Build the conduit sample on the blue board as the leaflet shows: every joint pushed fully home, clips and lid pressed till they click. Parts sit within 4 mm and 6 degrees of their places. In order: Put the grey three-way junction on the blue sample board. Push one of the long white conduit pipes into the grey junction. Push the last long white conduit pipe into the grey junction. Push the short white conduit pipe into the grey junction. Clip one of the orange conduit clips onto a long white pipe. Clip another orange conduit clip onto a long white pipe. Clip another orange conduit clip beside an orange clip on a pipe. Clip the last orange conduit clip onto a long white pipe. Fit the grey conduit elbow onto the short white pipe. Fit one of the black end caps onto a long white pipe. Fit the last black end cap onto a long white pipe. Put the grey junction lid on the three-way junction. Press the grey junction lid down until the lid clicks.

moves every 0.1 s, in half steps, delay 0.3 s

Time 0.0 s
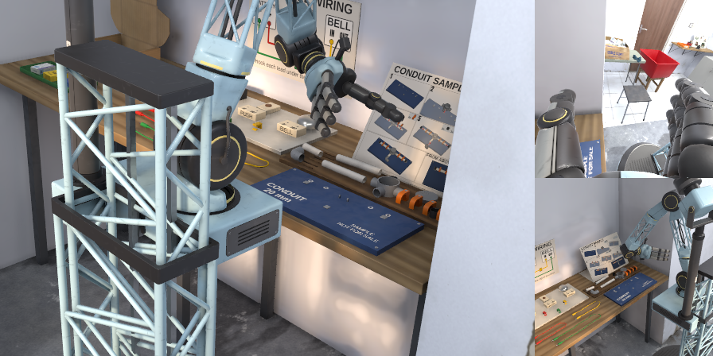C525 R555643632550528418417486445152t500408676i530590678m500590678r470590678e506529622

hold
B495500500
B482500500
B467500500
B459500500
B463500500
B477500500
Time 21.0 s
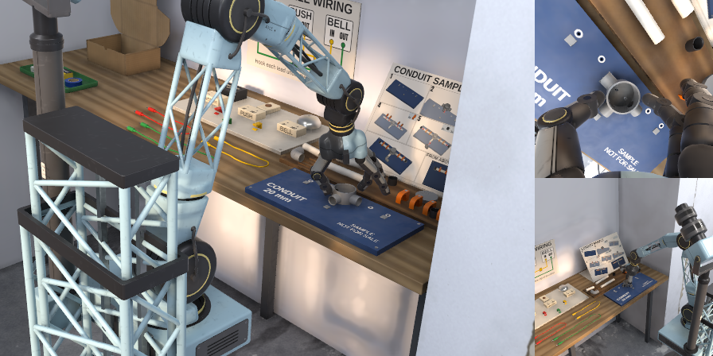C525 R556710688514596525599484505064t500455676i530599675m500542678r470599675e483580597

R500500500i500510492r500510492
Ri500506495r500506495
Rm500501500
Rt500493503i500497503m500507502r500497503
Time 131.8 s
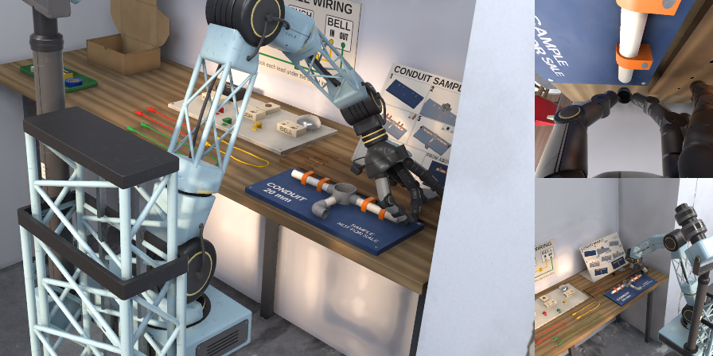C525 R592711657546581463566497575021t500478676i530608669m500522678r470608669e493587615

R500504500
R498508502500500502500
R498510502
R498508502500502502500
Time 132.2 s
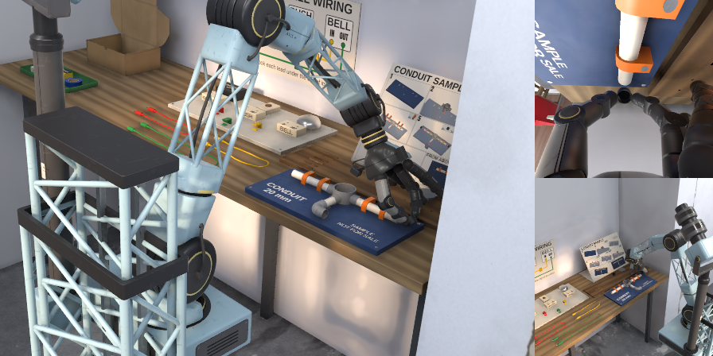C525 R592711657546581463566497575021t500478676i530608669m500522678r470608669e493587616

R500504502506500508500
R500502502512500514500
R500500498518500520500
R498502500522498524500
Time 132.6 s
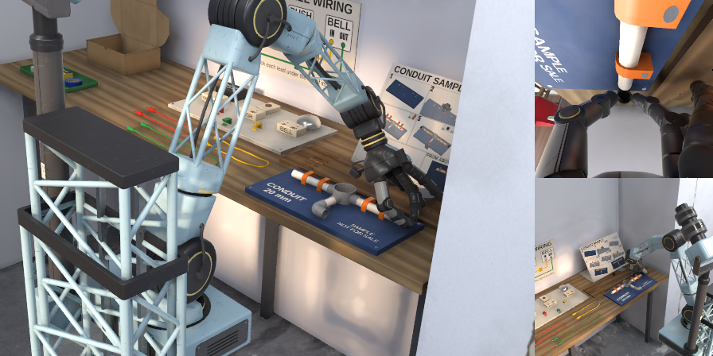C525 R591713657544582463566498575021t500478676i530608669m500522678r470608669e494588617

R500504500523498528500
R502504498525500529500
R502504500525500531500
R500502498525500531500
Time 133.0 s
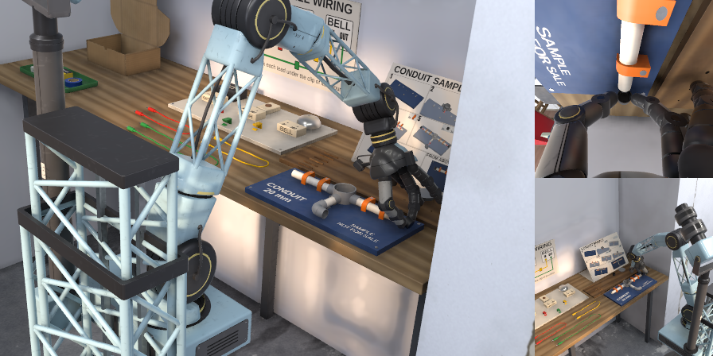C525 R590714658533590472566499575020t500478676i530608669m500522678r470608669e495587612

R502504500527498531500
R502506500525500529500
R502504500516500518500
R500504500
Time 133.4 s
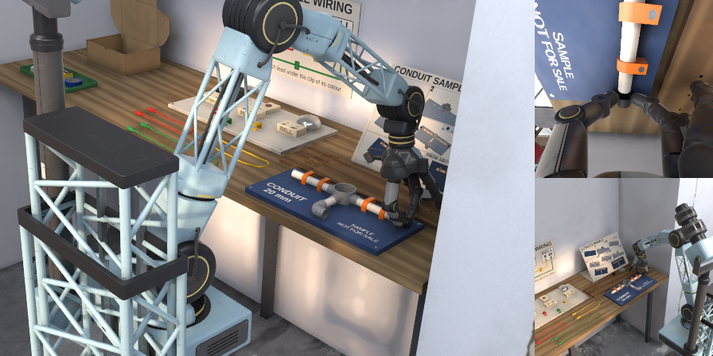C525 R590715658514598488566500575020t500478676i530608669m500522678r470608669e501587606

R498502500502500502500
hold
Rt500504499m500492498
R498502498502502502500t500507498i500497502m500487496r500497502
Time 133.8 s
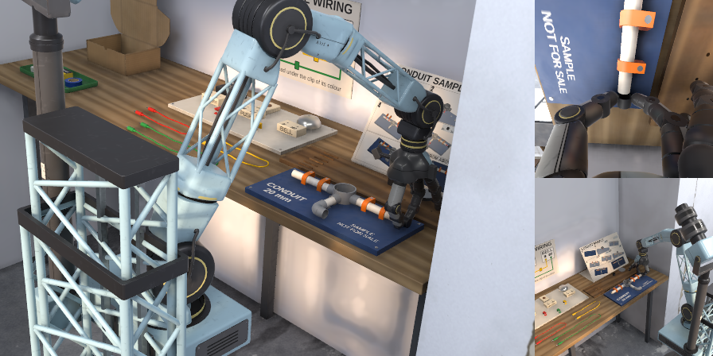C525 R590715659500600500565500576020t500478676i530608669m500522678r470608669e505588603

R496502498t500509497i500493504m500484495r500494504
R496502500i500492505r500492504
R494502504i500492504r500494503
R494502504i500493503r500495503
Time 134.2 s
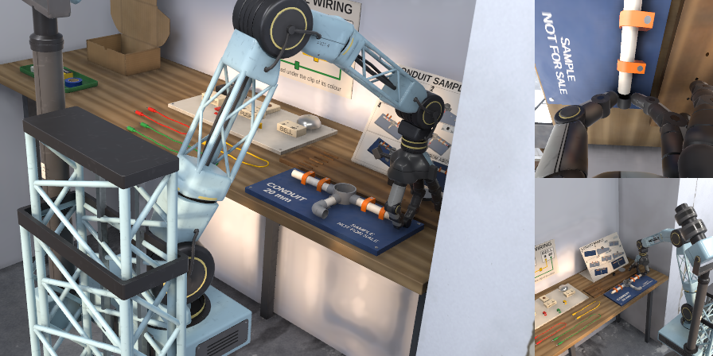C525 R590715658499600501566500575020t500478676i530607670m500521678r470607670e505588602

R494502504i500495502r500495502
R496502504
R496502504
R496502504
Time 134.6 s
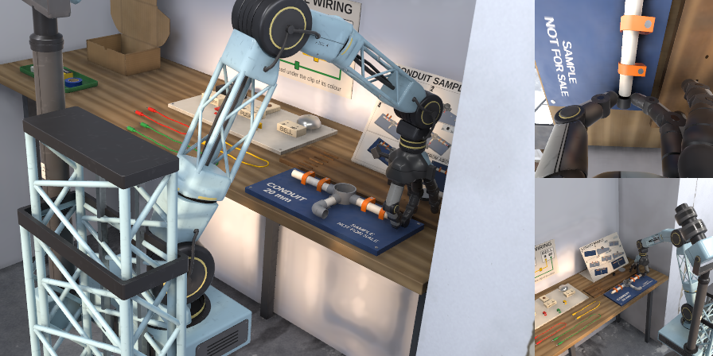C525 R589715659499600501566500575019t500478676i530597675m500521678r470599674e505587602

R496502504
hold
Ri500499501r500499501
R498502500
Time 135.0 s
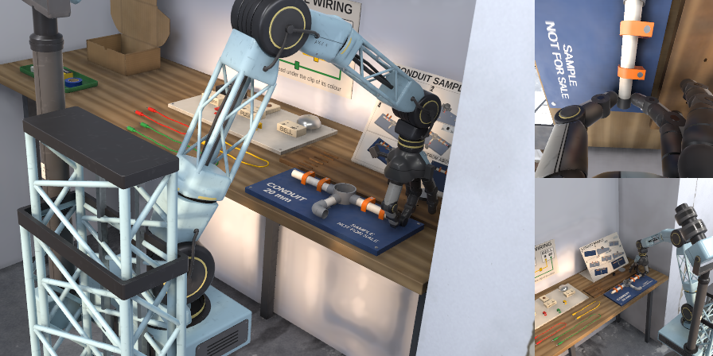C525 R588715660499600501566500575019t500478676i530596675m500521678r470595676e505587603

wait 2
R498502502
R494502506
R492502508
R492502506
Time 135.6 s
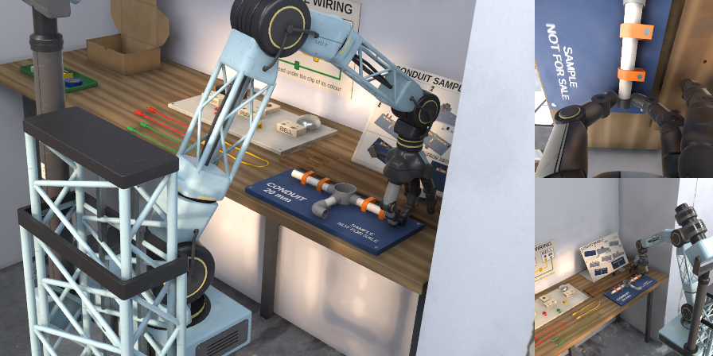C525 R587715660499600501566500575019t500478676i530595676m500521678r470595676e504587603

R494502504
R494502504
R494502504
R494502504
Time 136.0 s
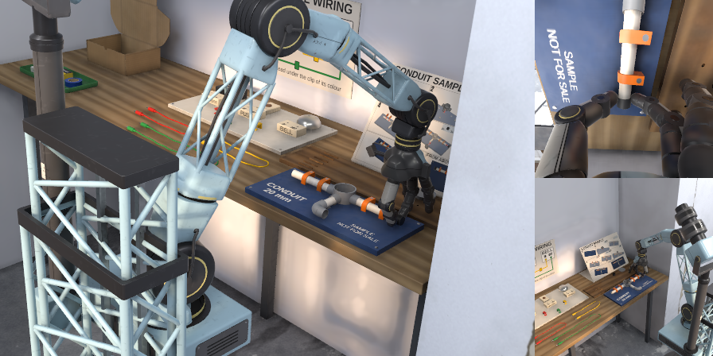C525 R586715661499600501566500575019t500478676i530595676m500521678r470595676e504587603

R494502504
R496502504
R496502504
hold
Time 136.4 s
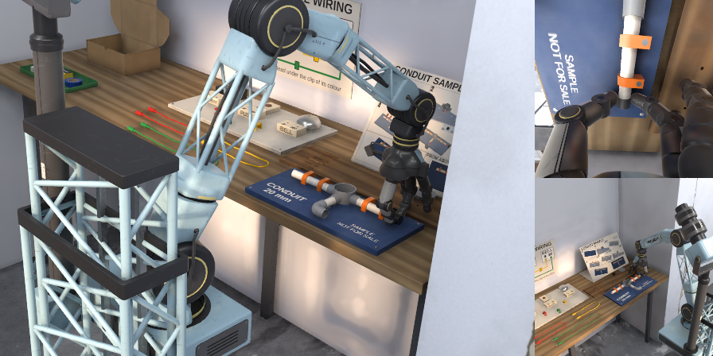C525 R585715662499600501566500575019t500479676i530595676m500521678r470595676e503587603

hold
R496500504t500507497m500489496
Rt500502499m500496499
Rt500499500m500501500
hold
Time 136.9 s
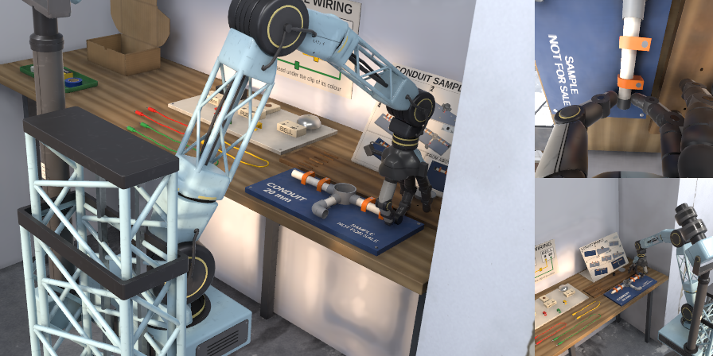C525 R585715662499600501566500575019t500478676i530595676m500521678r470595676e503587603

Rt500499500
R498498502t500499500m500501500
R500488500t500497500m500503500
R500474500t500492500i500510495m500507500r500510495
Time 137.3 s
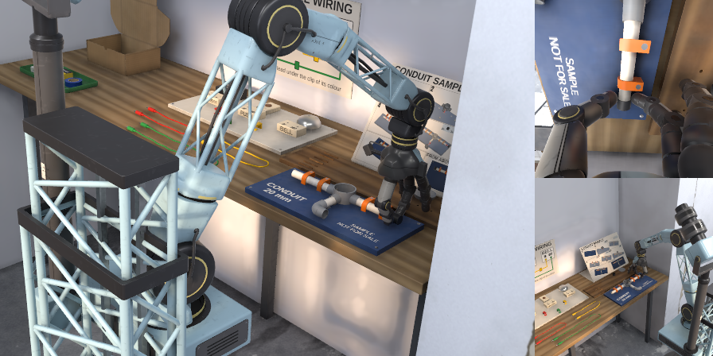C525 R585715663499600501566500575023t500477676i530595676m500523678r470595676e503587603

R500460498t500493500i500517491m500505500r500517491
R500454498i500517490r500520488
R502468498i500515490r500516489
Ri500512491r500513490
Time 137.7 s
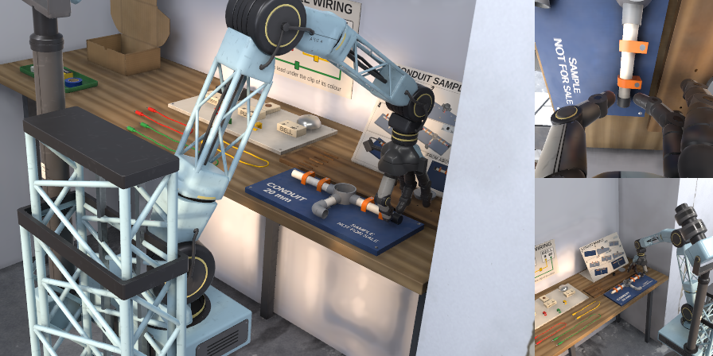C525 R584711663499600501566500575032t500472676i530601674m500527678r470600674e502586603

R500500500i500510492r500509493
hold
Ri500503497r500502498
Ri500502498r500501499
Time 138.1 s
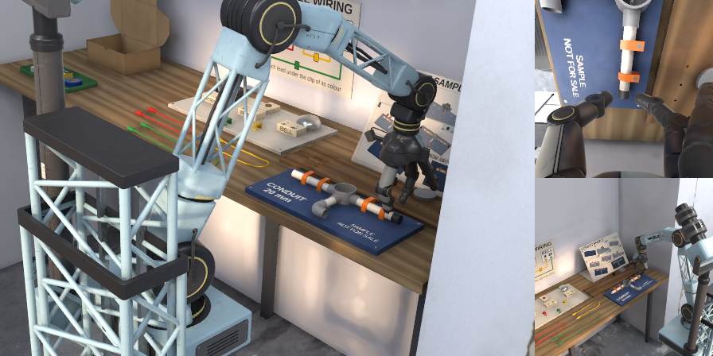C525 R585706663499600501566500575036t500469676i530620661m500529678r470621661e500585601

R500498510504492496500
R501494528508480488500i500504497r500503497
R501490540512472482500
R503490546512470480500i500502498
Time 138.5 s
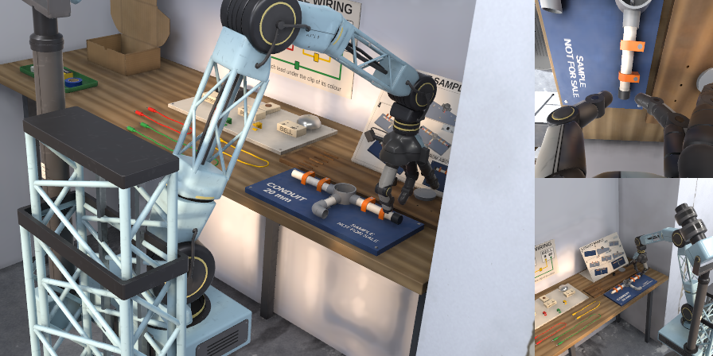C525 R585706663499600501566500575036t500469676i530622659m500529678r470622659e500585601

R503490544510468480500
R501490544510468480500
R501490544510470478500
R503492544510470476500
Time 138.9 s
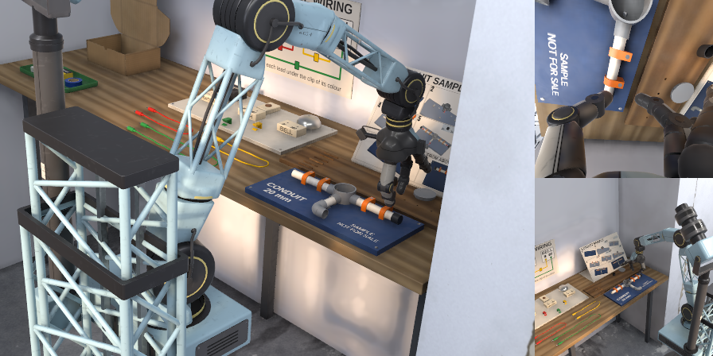C525 R585704670509599509551488585037t500469676i530625657m500529678r470622659e497584599

R503492546508470476500
R503490546506470476500r500504496
R503494548502468478500
R503498550498468478500
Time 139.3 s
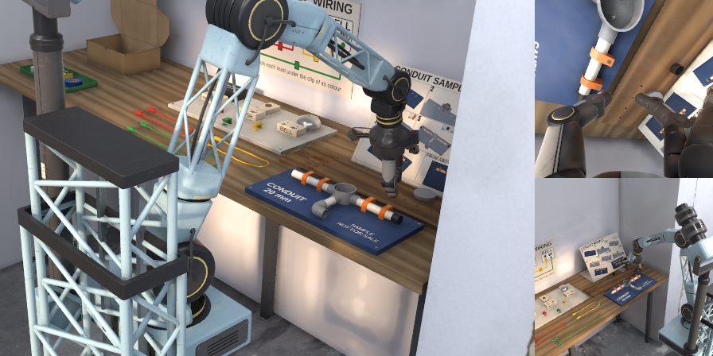C525 R586702681522595521524474593037t500469676i530625657m500529678r470622659e494583598

R505500554492468482500
R503502556488466484500
R505506558486466486500
R505506556486466488500
